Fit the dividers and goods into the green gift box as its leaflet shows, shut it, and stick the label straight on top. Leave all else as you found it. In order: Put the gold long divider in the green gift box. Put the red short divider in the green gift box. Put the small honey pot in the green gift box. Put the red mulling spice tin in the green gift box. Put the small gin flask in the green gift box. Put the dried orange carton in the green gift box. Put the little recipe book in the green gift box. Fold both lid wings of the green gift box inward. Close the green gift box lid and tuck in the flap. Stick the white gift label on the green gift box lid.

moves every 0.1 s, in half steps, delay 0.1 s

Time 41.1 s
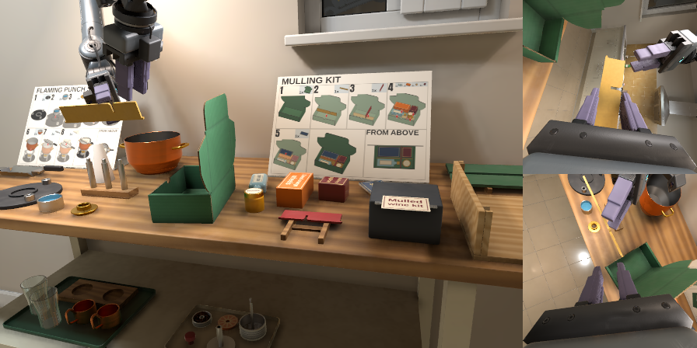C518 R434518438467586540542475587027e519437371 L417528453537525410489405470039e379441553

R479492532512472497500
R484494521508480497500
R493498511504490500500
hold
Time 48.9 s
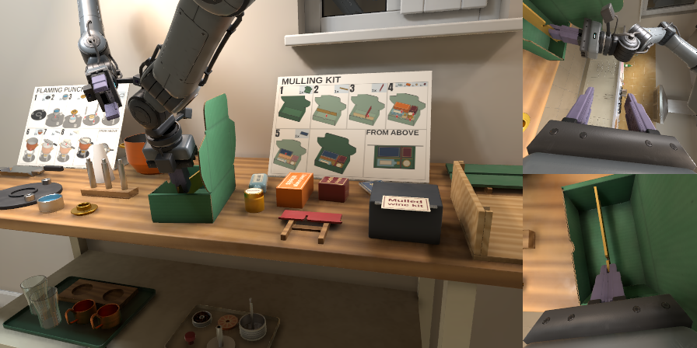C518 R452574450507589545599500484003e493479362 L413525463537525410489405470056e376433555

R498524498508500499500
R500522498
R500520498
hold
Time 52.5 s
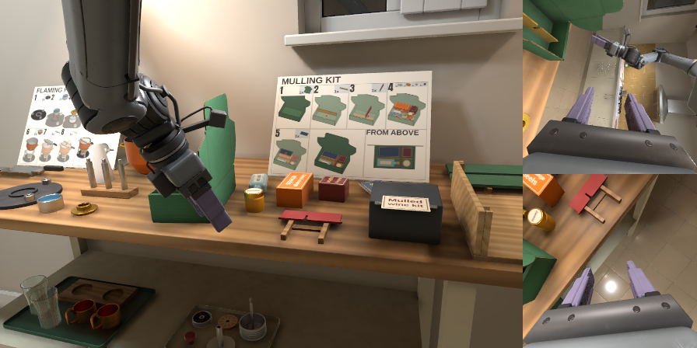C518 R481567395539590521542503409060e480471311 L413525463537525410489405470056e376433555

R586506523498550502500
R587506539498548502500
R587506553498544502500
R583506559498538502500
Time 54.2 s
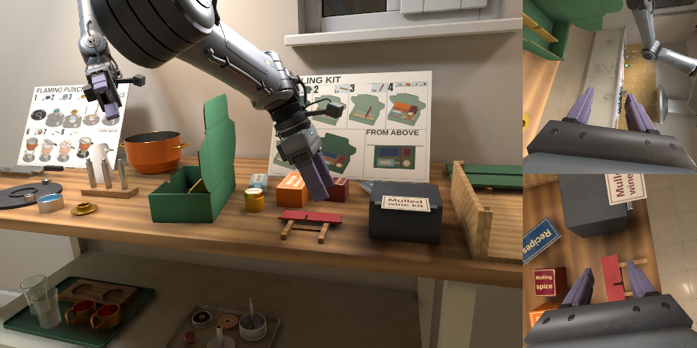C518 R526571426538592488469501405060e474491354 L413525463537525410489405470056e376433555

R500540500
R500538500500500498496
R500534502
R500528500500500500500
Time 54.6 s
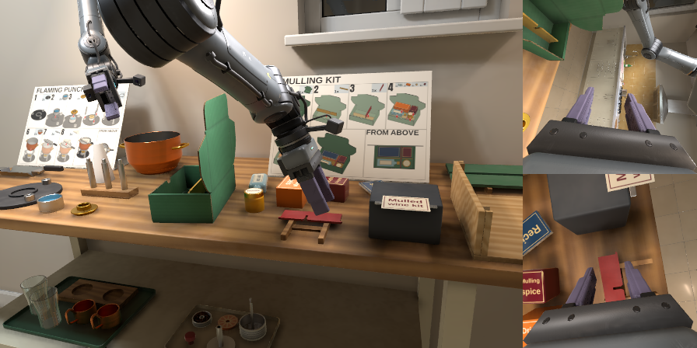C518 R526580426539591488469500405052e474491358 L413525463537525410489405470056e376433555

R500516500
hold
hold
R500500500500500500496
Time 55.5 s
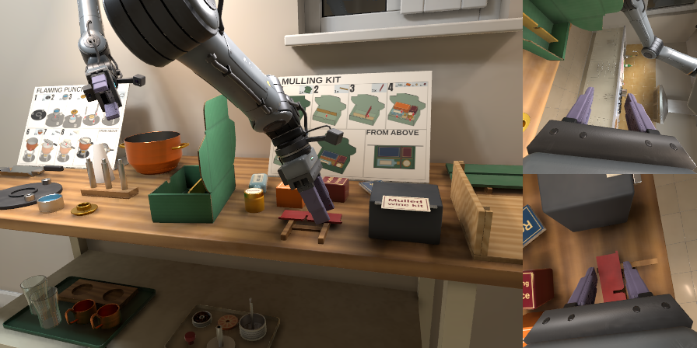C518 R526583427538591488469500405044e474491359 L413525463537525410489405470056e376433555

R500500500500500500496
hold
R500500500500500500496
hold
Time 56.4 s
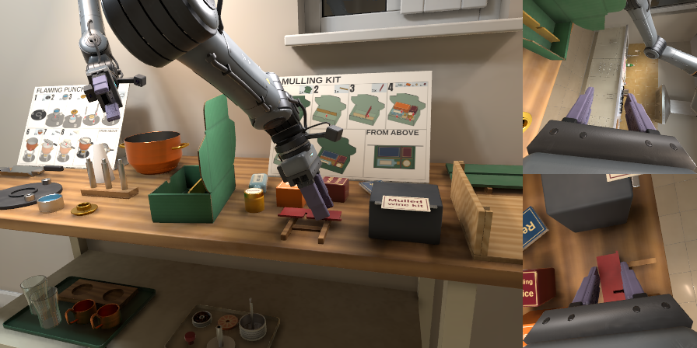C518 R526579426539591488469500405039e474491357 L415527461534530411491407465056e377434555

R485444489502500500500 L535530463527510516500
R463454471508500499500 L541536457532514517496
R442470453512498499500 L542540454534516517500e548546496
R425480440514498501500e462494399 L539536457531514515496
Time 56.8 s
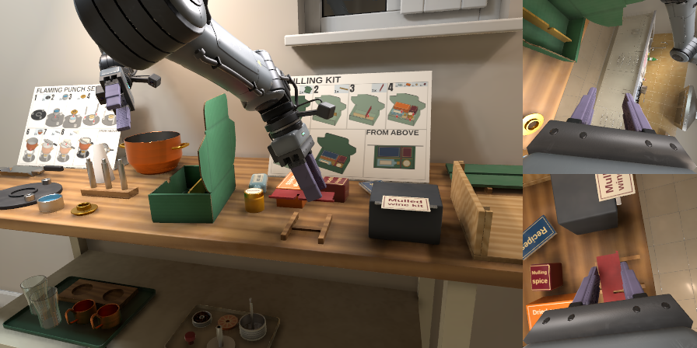C518 R518569420539592493469506405039e471491342 L423534452521553418498416445048e384441554

R417482439516500501500e463482397 L533528467529510514500
R411482443518500499500e480468397 L522522476523508510496
R409482447520498498500 L519514482514506505500
R404482458522498500500 L509508491508504503496
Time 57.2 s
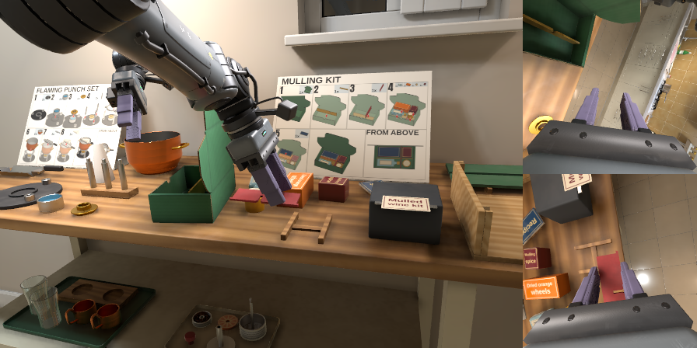C518 R499564408540592506470519406039e466484320 L429539446511567427499426432040e393450552

R399480470524500500500
R396478482528500500500e513466461 L500500502500500500496
R395476491530498500500
R392476501530498500500 L498500500500500500496
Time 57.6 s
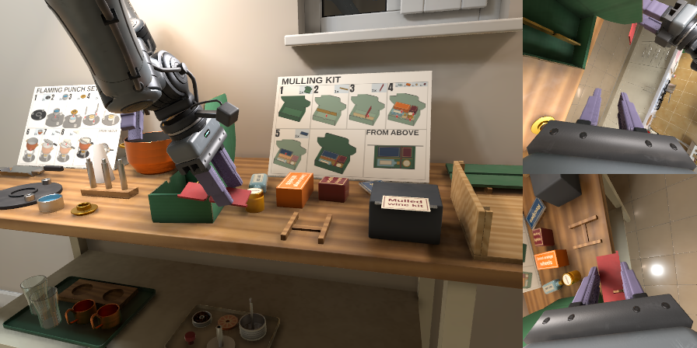C518 R477559403539589525471538412039e468476310 L430540446510568428499427431032e394450552

R395476513530498498500
R400476532530498498500
R410478554528500498500
R430482578524500498500
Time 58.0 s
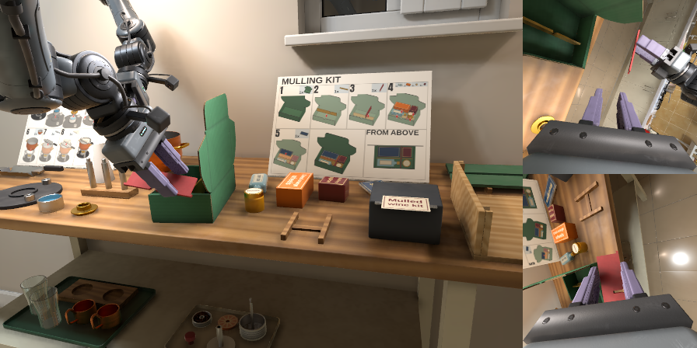C518 R455553410540580544472557423039e458482311 L429540446510568428499427431028e394450552

R451486592518498501500
R469490587514498501500
R478494572510500499500e484530555
R484496553506500500500e490522545
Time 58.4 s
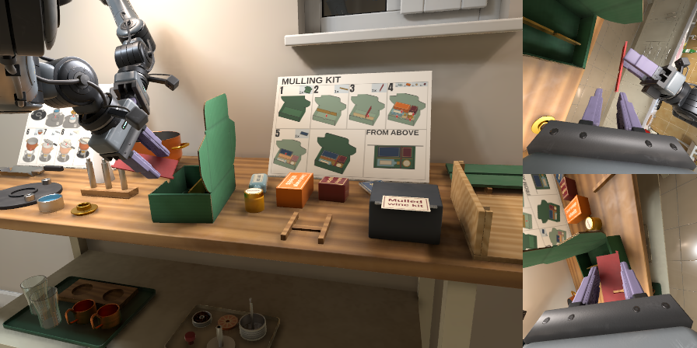C518 R446551428540575553472565429039e451490324 L429540446510568428499427431028e394450552

R491496537
R495498516502500502500
hold
hold
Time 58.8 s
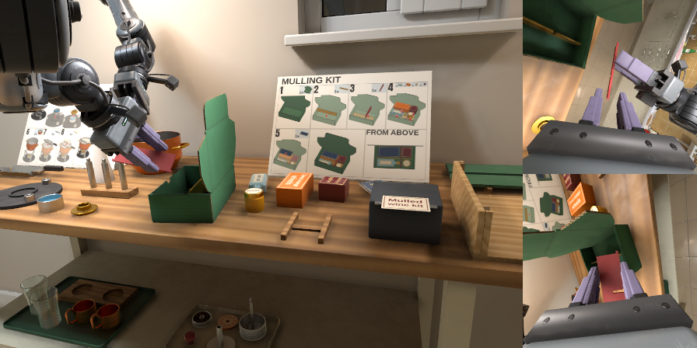C518 R445551433539574555472566431039e450492327 L429540446510568428499427431028e394450552

hold
L501512488500500500495
L504524476
L505528467
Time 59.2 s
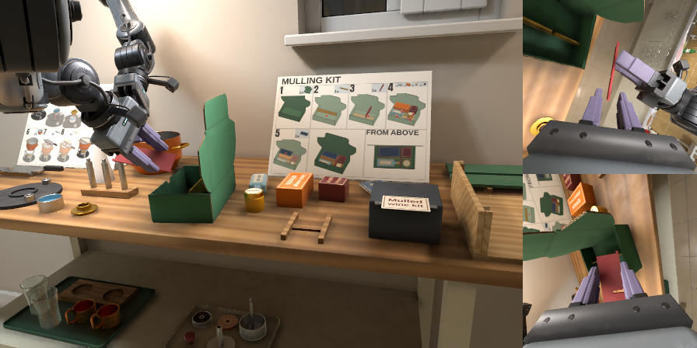C518 R445551433539574555472566431039e450492327 L430542443510568428499427431023e395453551

L504528472500500502500
L502526474
L502520478
L501512488
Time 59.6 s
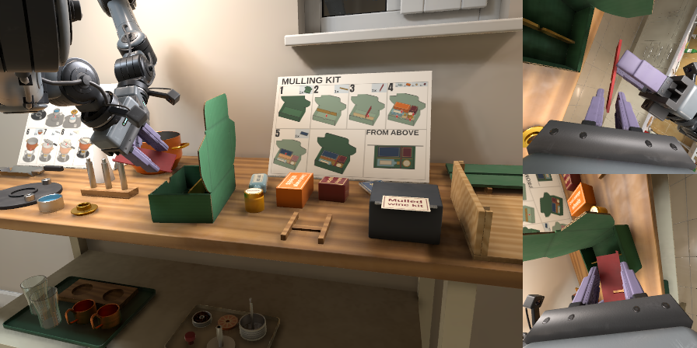C518 R445551433539574555472566431039e450492327 L430548437509568428500427431023e398460547

hold
R500500502
L502500500500500500495
hold
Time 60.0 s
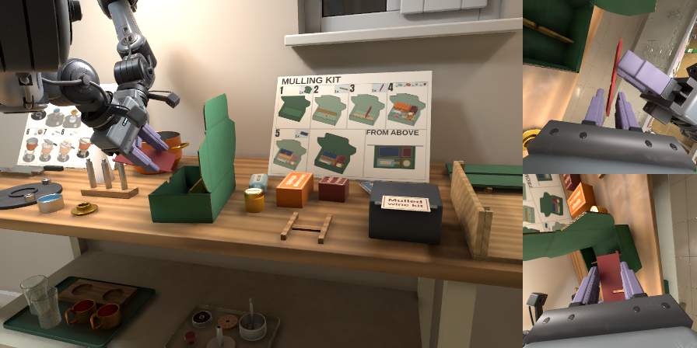C518 R445551433539574555472566431039e450492327 L431548437509568428500427431023e399461546

hold
hold
L500500500500500500495
hold
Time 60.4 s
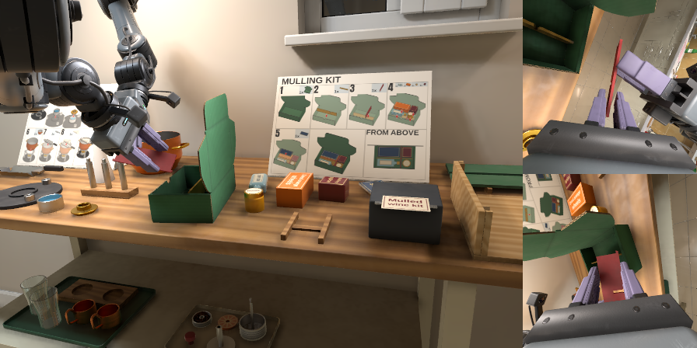C518 R445551433539574555472566431039e450492327 L431548437509568428500427431013e399461546

L500500500500500500496
hold
L500500500500500500497
hold
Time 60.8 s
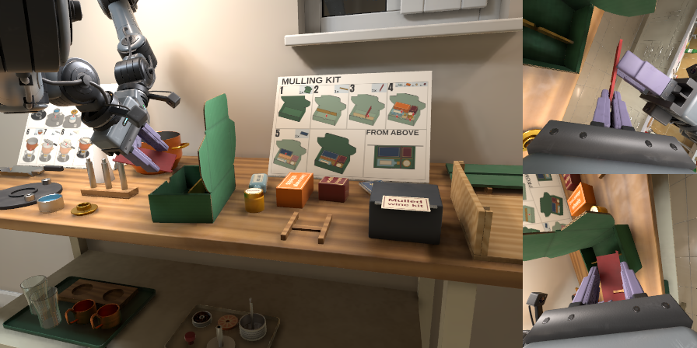C518 R445551433539574555472566430039e450492327 L431548437509568428500427431003e399461546

R500500500 L500500500500500500497
hold
hold
L500500500500500500505
hold
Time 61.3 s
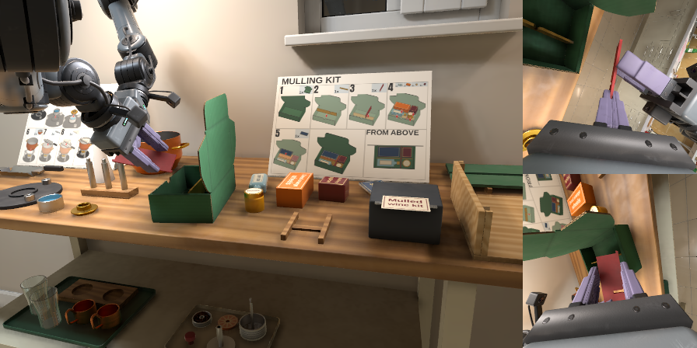C518 R445551433539574555472566431039e450492327 L431548437509568428500427431003e399461546

hold
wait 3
R500500500500500500517
hold
hold
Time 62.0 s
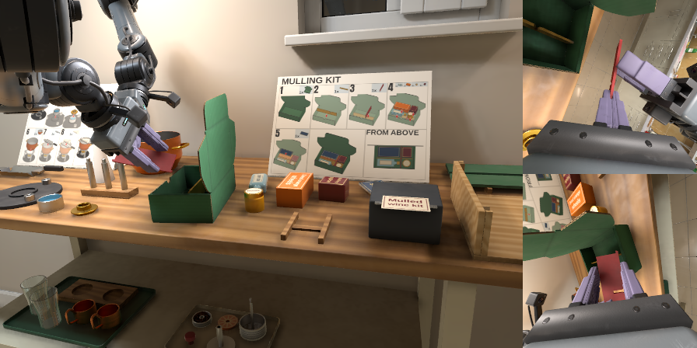C518 R445551433539574555472566430040e450492327 L431548437509569428500427431003e399461546

hold
hold
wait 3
R498494496
R493486489
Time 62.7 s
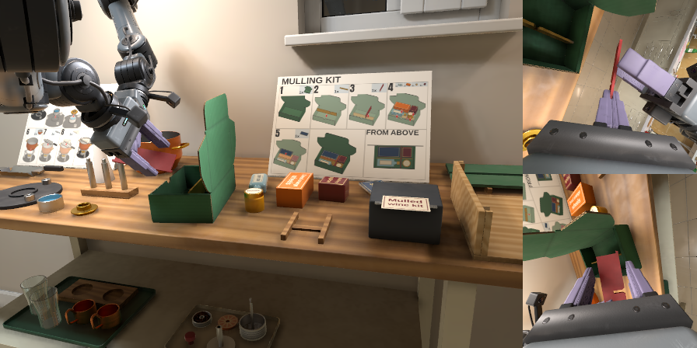C518 R445551433539574555472566431056e450492327 L431548437509569428500427431003e399461546

R486476481
R482470477
R484472479 L502502504502500496500
R489478483 L507506509509498491500
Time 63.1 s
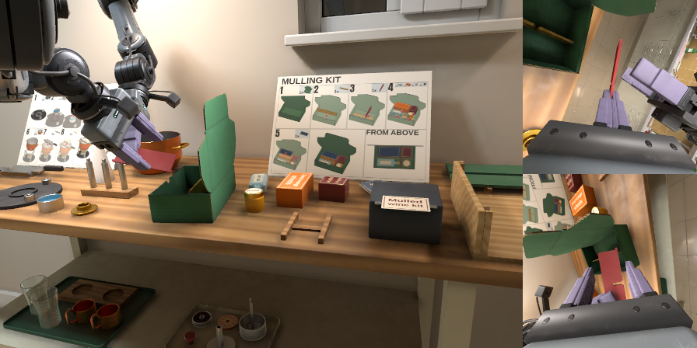C518 R442545429539574555472566430056e448490324 L431548437509569428500428431003e399460546

R493484491e481498488 L511512515519496484500
R496494496e485500493 L516516521524496480500
L522518526530496475500
L529520530534496469500
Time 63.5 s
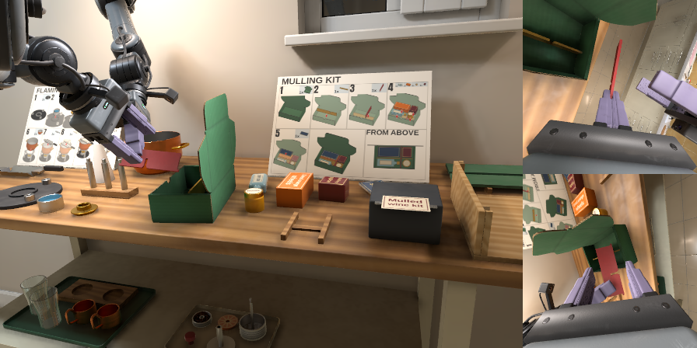C518 R441542427539574555472566430056e446490322 L434551441520577439493439421003e396461546

L527522530536494469500
L525522532538494469500
L525520532538494469500
L527518534536494469500
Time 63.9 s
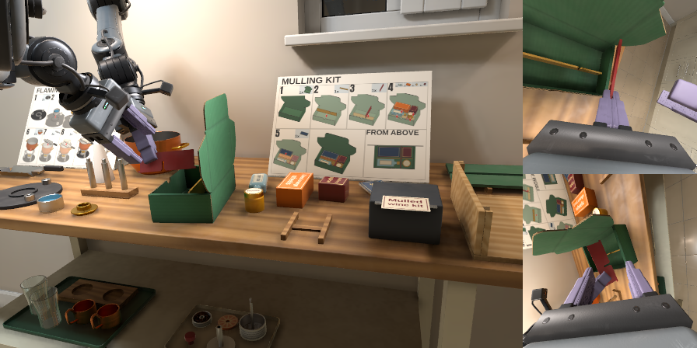C518 R441542427539574555472566430056e446490322 L440556448541583462484465407003e391467542

L525516532534494469500
L520514526532496473500
L516512521526496478500
L513508515519496484500
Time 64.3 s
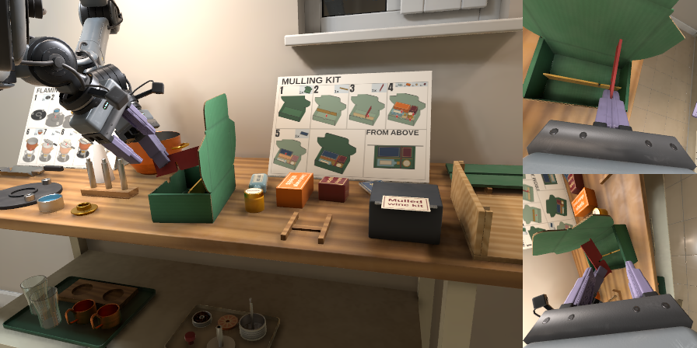C518 R441542427539574555472566430056e446490322 L444559454558580484483492402003e388475533

L509504509511498491500
hold
hold
hold
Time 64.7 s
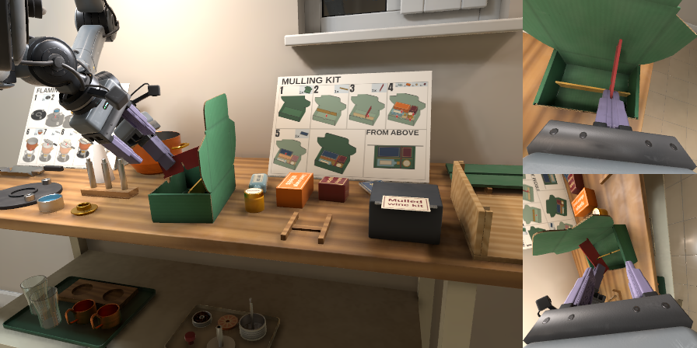C518 R441542427539574555472566430056e446490322 L446560456563577490484500401003e388477531

L500514500
L500528502500500502500
L500528502501500508500
L500522502501500512500e518500503
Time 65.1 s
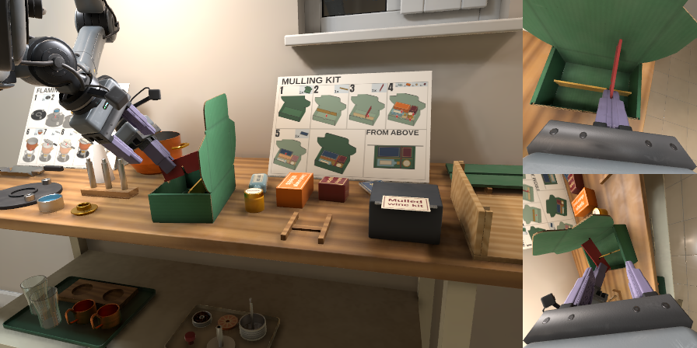C518 R441542427539574555472566430056e446490322 L446564456562578490484500401003e388478530

L502518502501500514500
L502514500501500516500
L500512498501500518500
L502510500503500518500
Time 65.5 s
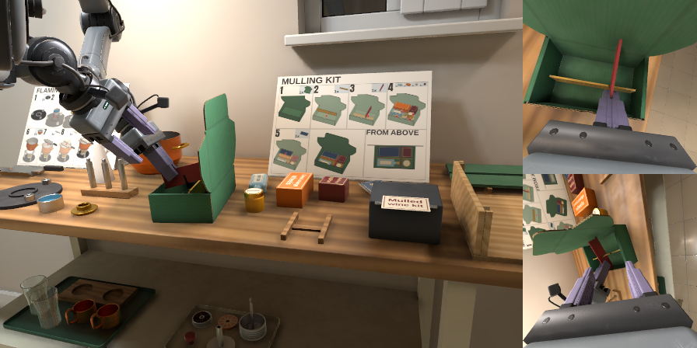C518 R441542427539574555472566430056e446490322 L446568456553584491485499401003e392478531

L504508500503500518500
L504506500501500518500
L504506500501500516500
L504508500503500514500
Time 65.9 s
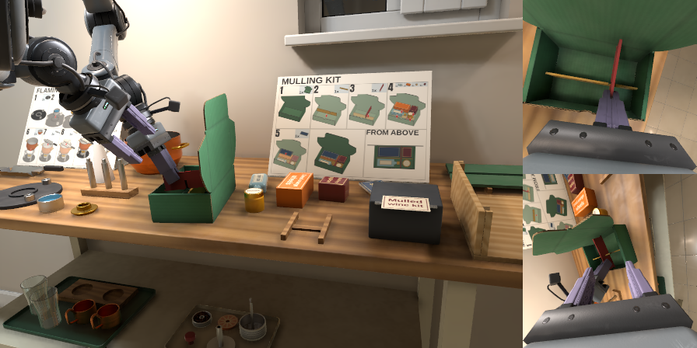C518 R441542427539574555472566430056e446490322 L447570456541591493485499401003e395477532

L502510500503500510500
L502510500500500506500
L500512500
L500514500
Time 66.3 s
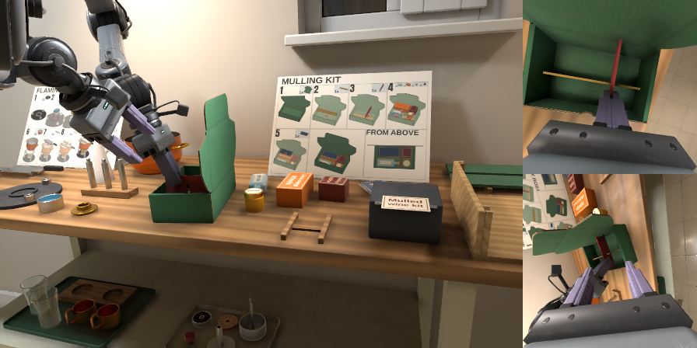C518 R441542427539574555472566430056e446490322 L448572456536593494485500401003e395478531

L500518500
L500522500
L500524500
L500524500
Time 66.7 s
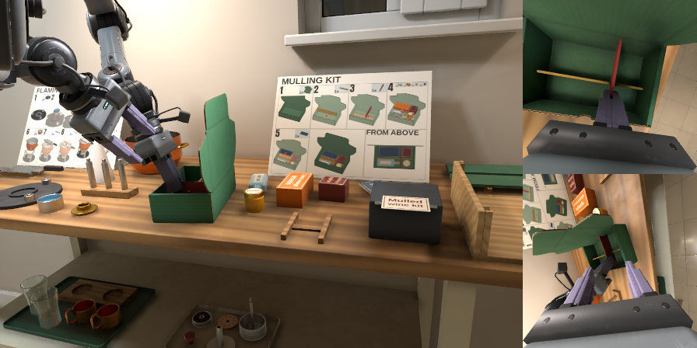C518 R441542427539574555472566430056e446490322 L447576456536593494485499401003e396479530

L500524500
L500522500
L500512500
hold
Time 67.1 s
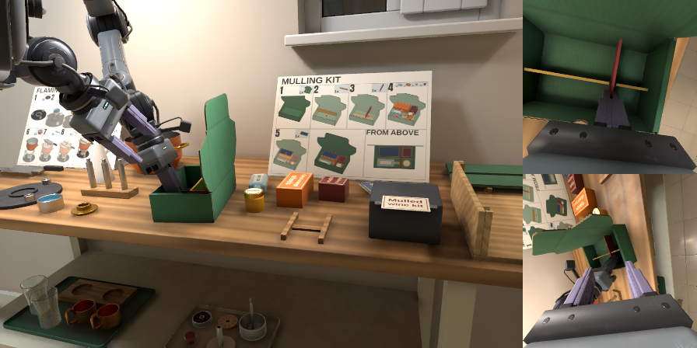C518 R441542427539574555472566430056e446490322 L447581456535593494485499401003e396481528

hold
R502498498500498498509 L500500500500500500515
R513494491498492494500
R529488482497484492500
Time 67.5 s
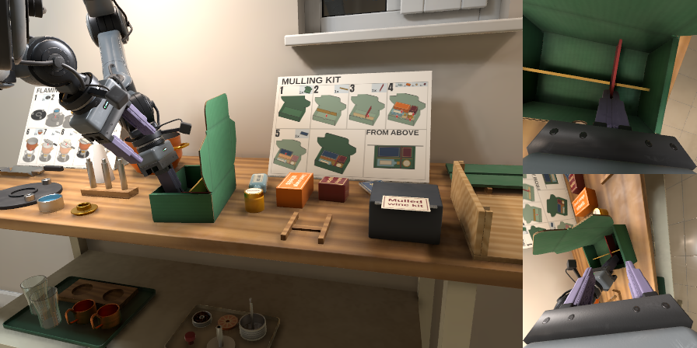C518 R442542426539574555475566429059e447489321 L447581456535593494485499401003e396481528

R546480472495476488500
R559474465495468482500
R569472460494460478500
R575472460492456477500 L500498498
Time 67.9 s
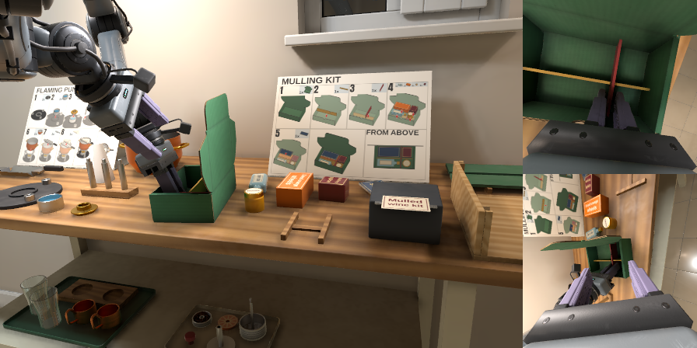C518 R454537419535571561501565424065e463478308 L447581456535593494485499401018e396481528

R574478468492456477500 L496486500
R567486480492454477500 L490470503
R561494491492454477500 L486456505
R556502501492454477500e551442490 L488444505
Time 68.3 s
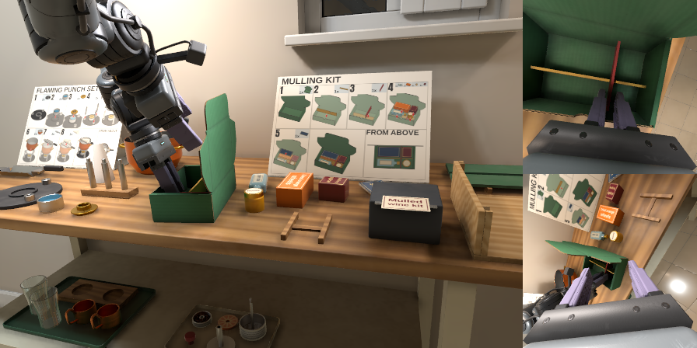C518 R470533414526570567539556427065e477460299 L446575456536593494485499401018e395478531

R551510510492452477500e547460506 L491432515500496494500
R548516518492452477500e543474515 L494424527499492488500
R544522526492454477500 L488430545498488480500
R541528535492454477500 L485438563498482472500
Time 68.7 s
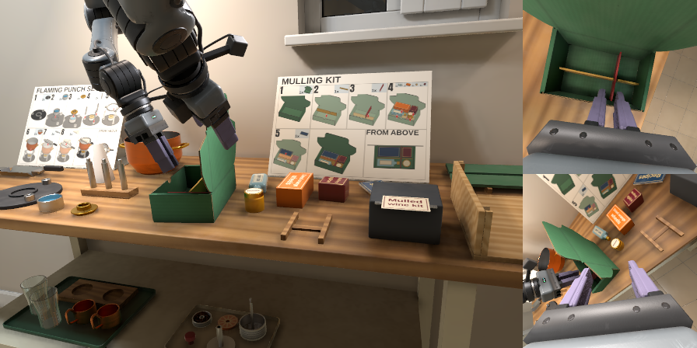C518 R480537418514570570572541444065e487454302 L444559462544590495490499400018e391471538

R534534545490454477500 L485448567500482472500
R530540552490454475500 L489458557502484476500
R527546562492454475500 L491470541502488480500
R520554571492456477500 L494480527501492486500
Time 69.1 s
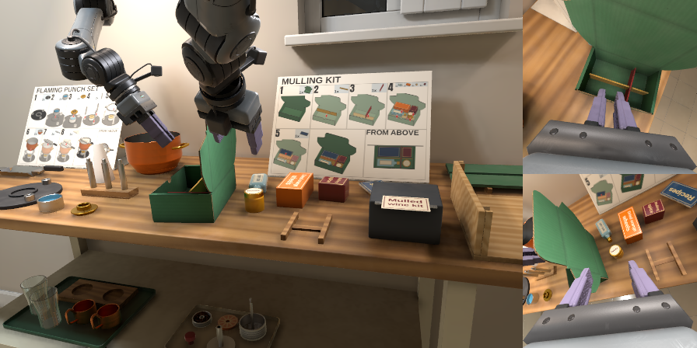C518 R487546429503573568593522472065e497458316 L441550474559581501502500400018e383465541

R514558577492458479500 L499488516
R511558579492462481500e533526608 L498496506
R508552570493468483500
R507544558495472484500
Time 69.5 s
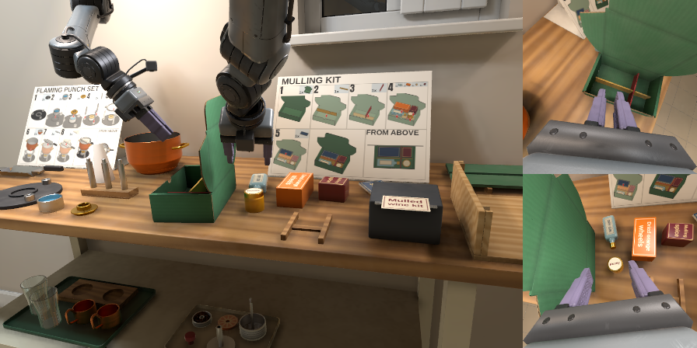C518 R490558446495577564600506500065e504464338 L440548476561579502503500400018e382464542

R503532540495480488500
R502522528497488492500
R501512514498494496500
hold
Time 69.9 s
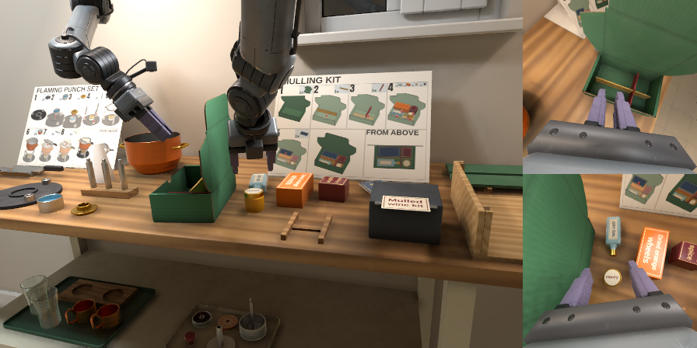C518 R490564453493579561599500511065e504466348 L440548476561579502503500400018e382464542

R502498500500500500500
hold
R500502500500500500495
R498512498
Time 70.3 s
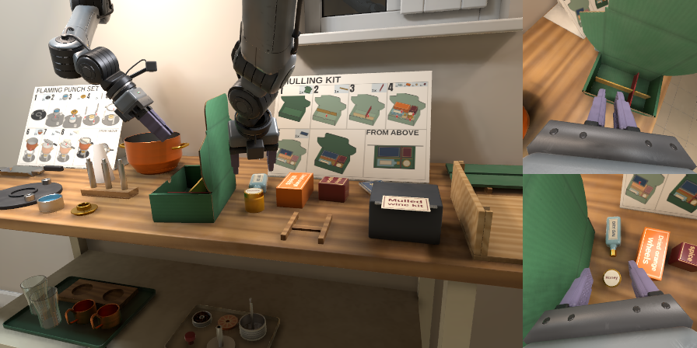C518 R491564453493579561599500511065e505466348 L440548476561579502503500400018e382464542

R496524498
R496532498
R498534498
R500532498500500500495
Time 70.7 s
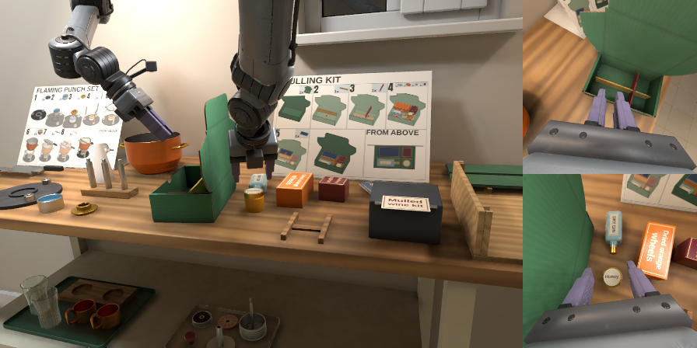C518 R490570452493579561599500511060e502469350 L440548476561579502503500400018e382464542

R498528498
R500524498500500500497
R500520500
R500512502
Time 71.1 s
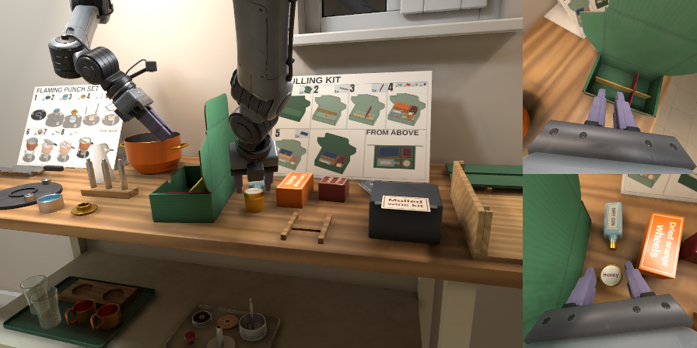C518 R490575452493579561599500511052e500471352 L440548476561579502503500400018e382464542

R500504500
hold
R500500498500500500495
R500500500
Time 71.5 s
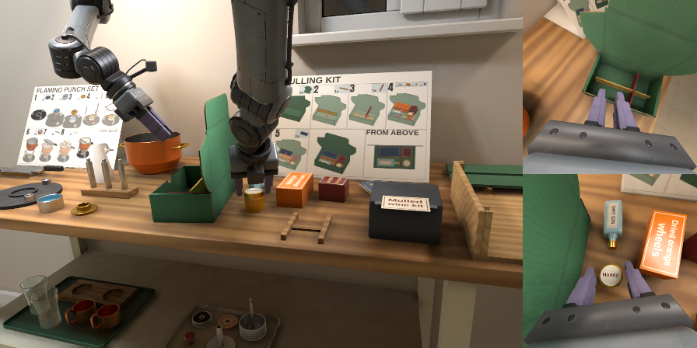C518 R490576452493579561599500511047e500471352 L440548476561579502503500400018e382464542

R500500500500500500495
hold
R500500500500500500495
hold
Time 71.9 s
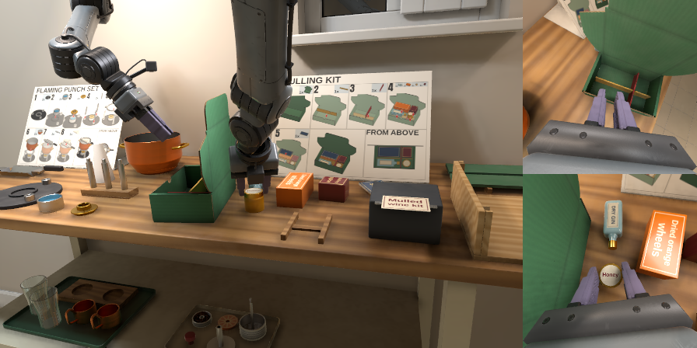C518 R490576452493579561599500511041e500471352 L440548476561579502503500400018e382464542

hold
R500500500500500500505
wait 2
R500482500
R500464500
R502448498
R497440492
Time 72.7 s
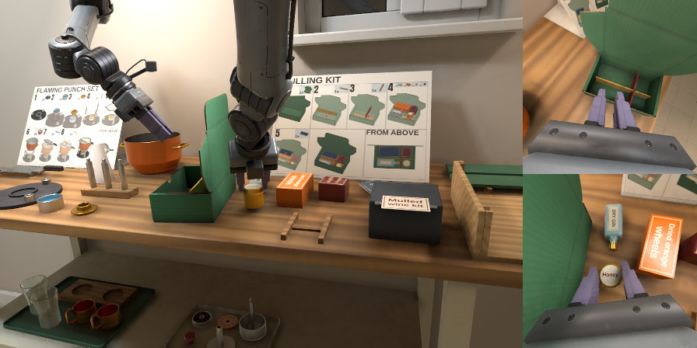C518 R490571452493579561599500511041e503468349 L440548476561579502503500400018e382464542

R490444473500502500500
R484452451
R474464428500504502500
R471472412500504504500
